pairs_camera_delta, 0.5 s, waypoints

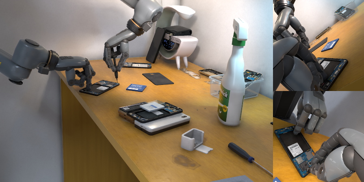R -69 -81 1196, -4 94 33, -100 -5 3, 0, tips 19 39 122, 24 54 124, 6 55 124, -14 43 56. L -156 -17 1146, 39 77 50, -79 56 -24, 0, tips 23 -44 81, 23 -40 120, 6 -44 75, -13 -40 67. Base. Camera 377, 4 -95 -32

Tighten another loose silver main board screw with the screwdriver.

R: position x=+1 y=+0 z=+0 rotation rx=+0.0 ry=+0.0 rz=+0.1 thumb thumb_x=-1 thumb_y=+14 thumb_z=-6 index index_x=+0 index_y=-6 index_z=-2 middle middle_x=+0 middle_y=-11 middle_z=-6 ring ring_x=+0 ring_y=+0 ring_z=+0 | L: position x=-1 y=+6 z=+4 rotation rx=+0.2 ry=-0.2 rz=+0.5 thumb thumb_x=+0 thumb_y=+0 thumb_z=-1 index index_x=+0 index_y=+4 index_z=-2 middle middle_x=+0 middle_y=+0 middle_z=+1 ring ring_x=+0 ring_y=+0 ring_z=+0 | base forward=+0 left=+0 turn_left=+0.0
